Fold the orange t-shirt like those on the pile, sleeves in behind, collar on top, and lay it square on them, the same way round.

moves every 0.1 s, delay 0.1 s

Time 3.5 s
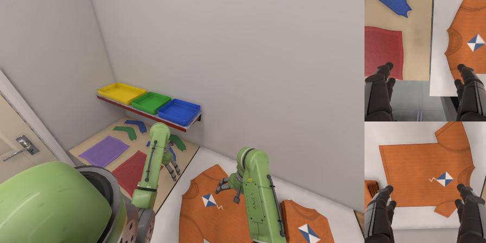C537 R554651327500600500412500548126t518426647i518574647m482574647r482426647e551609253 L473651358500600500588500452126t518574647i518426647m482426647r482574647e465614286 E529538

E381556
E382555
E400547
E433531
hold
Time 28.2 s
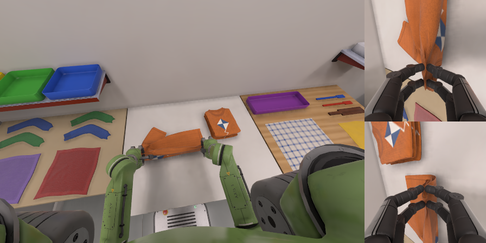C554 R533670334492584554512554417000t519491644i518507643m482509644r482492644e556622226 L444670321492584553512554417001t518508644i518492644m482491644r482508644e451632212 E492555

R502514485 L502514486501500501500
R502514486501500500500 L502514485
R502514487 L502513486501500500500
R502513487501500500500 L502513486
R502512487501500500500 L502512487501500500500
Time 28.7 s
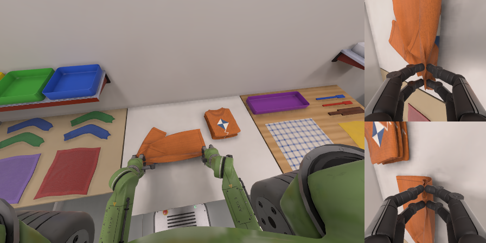C554 R534678326492583555512555418000t519491644i518507643m482509644r482492644e558621218 L445678314492583555512555418001t518508644i518492644m482491644r482508644e450629202 E492555

R502511487 L502511487
R501511488501500500500e503498493 L502511488501500500500e496498487
R501510489e503497495 L501511489501500500500e496500488
R502510489 L501510490501500500500
R502509489501500500500 L501509490
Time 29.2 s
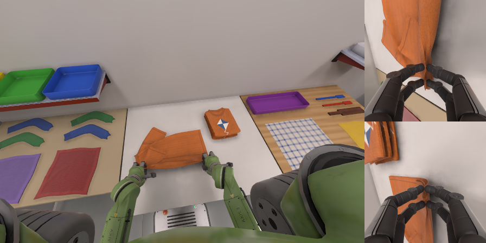C554 R535684320492582556512557418000t519491644i518507643m482509644r482492644e561620212 L446684307492582556512557418001t518508644i518492644m482491644r482508644e448627195 E492555

R501509490 L502509490
R501508492 L501508491501500500500
R501505495 L501505495
hold
hold
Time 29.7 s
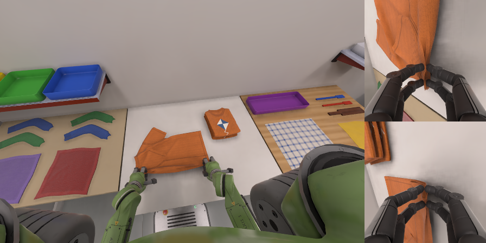C554 R536688315492582557512557419000t519491644i518507643m482509644r482492644e564619209 L447688302492582557512558419001t518508644i518492644m482491644r482508644e445625191 E492555

hold
hold
R500500501
R500501502 L500501501
L500501502
hold
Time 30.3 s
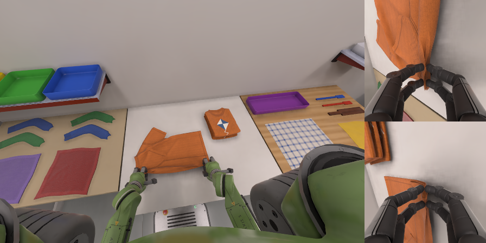C554 R536689315492582557512557419000t519491644i518507643m482509644r482492644e564619209 L447689303492582557512558419001t518508644i518492644m482491644r482508644e445625191 E492555

hold
hold
hold
R500500499 L500500498
R501500496 L500500496
R501500494e505501494 L501500494e499497497
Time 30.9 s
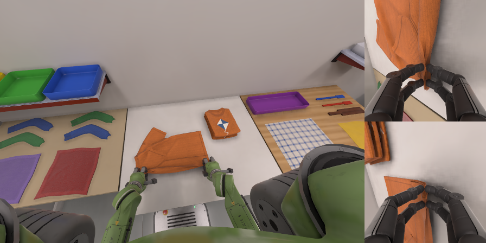C554 R536689315492582557512557419000t519491644i518507643m482509644r482492644e564619209 L447689302492582557512558419001t518508644i518492644m482491644r482508644e445625191 E492555

R501500493e504501496 L501500493e494499494
R501501493 L501500492
R501501492 L500500492
R501500492 L501501492
R501500493501501500500 L501501493
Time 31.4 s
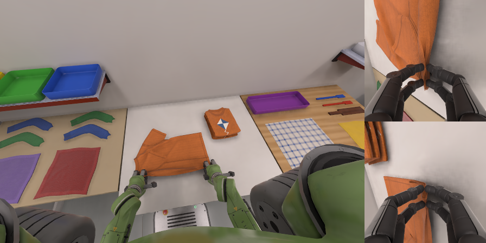C554 R536688311492582557512557419000t519491644i518507643m482509644r482492644e567618206 L447688298492582557512558419001t518508644i518492644m482491644r482508644e443622188 E492555

R501501494 L500500494
R501500496 L501500495
R501500498
hold
hold
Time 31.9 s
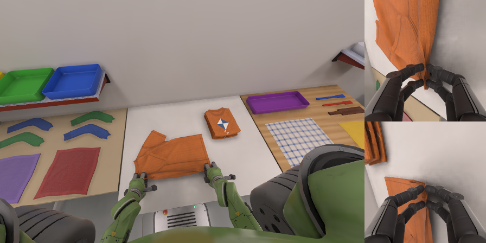C554 R537688308492582557512558419000t519491644i518507643m482509644r482492644e571616205 L448688296492582557512558419001t518508644i518492644m482491644r482508644e439620186 E492555

hold
hold
R499500501499499501500t500519490i500474484m500471483r500528483 L500500501499500500500t500480489i500529482m500530482r500471483
Rt500509496i500487494m500485493r500514493e494505497 Lt500491496i500516492m500516492r500485493
R499499500t500495501i500506502m500504501r500496501 L499500500t500505501i500497500m500497500r500504501
Rt500492503i500511504m500509503r500491503e503504499 Lt500508502i500492502m500492502r500508502e501498499
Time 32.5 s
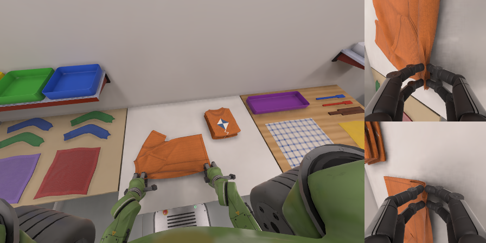C554 R536688309491582557512557419000t519490644i518507643m482509644r482492644e569617204 L448688296492582556512557419001t518509644i518492644m482491645r482509644e440620187 E492555

R501500498t500486503i500517504m500515503r500484503 L500499499t500514502i500485502m500485502r500515502
R501499499t500494502i500509502m500508502r500491502 L501499498t500507502i500491502m500492502r500509502
R500499497t500494500i500508500m500508500r500492500 L500499497t500507501i500492501m500492501r500508501
R500499497t500499500i500502500m500502500r500498500 L500499497t500502500m500497500r500503500
R501499496t500495500i500505500m500505500r500495500e502497499 L501499496t500505500i500494500m500495500r500505500e492503497
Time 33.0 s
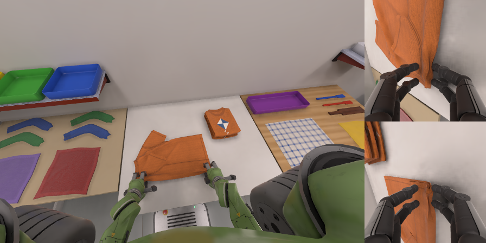C554 R537687307491582557512557419028t519478647i518522647m482522647r482478646e570617203 L448687294492582556512557419028t518522647i518479647m482478647r482522647e439619186 E492555

R501499496 L501499495i500496500
R500498494 L501498494
R501497492 L501497492
R501497490 L502497490
R502495489 L501495489
